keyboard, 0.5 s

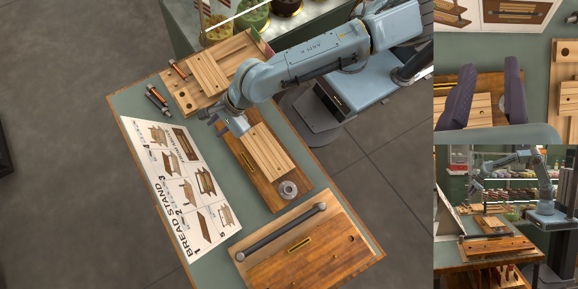R -44 628 273, -57 81 -17, -61 -27 74, 31. Base. Camera 853, -5 95 32, 100 5 0

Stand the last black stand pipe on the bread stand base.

> a80 f5 w88 i6 q9 l1
